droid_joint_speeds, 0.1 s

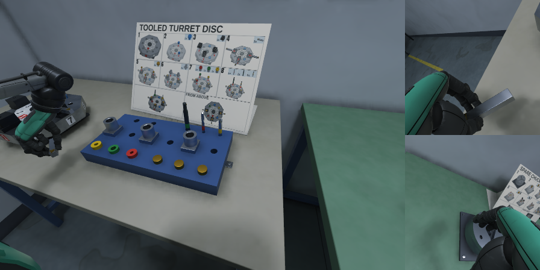R joints 126 87 -66 118 84 -112 48, 372 -401 307, 0 1 -100, 90 -43 0, 96, tips 15 -12 123, 21 106 124, 4 106 125, -13 107 122, -28 104 102. L joints 148 81 -146 90 78 -115 146, 365 580 43, 0 0 -100, 82 -58 0, 10, tips 15 -33 124, 23 -58 126, 6 -58 125, -10 -42 56, -22 -42 51. Torso joints 219. Base. Head 17 32. Camera 153 27 384, 72 25 -65, 29 -96 -5

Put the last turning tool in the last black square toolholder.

[0.06, -0.06, 0.05, -0.06, 0.01, -0.08, -0.02, 0.00, 0.000, 0.000, 0.000, 0.000, 0.000, 0.000, 0.000, 0.000, 0.000, 0.000, 0.000, 0.000, 0.000, 0.000, 0.000, 0.08, 0.40, 0.32, 0.31, -0.82, 0.01, -1.07, 1.00, 0.000, 0.000, 0.000, 0.000, 0.000, 0.000, 0.000, 0.000, 0.000, 0.000, 0.000, 0.000, 0.000, 0.000, 0.000, -0.025, 0.000, 0.000, 0.00, 0.00, 0.00]
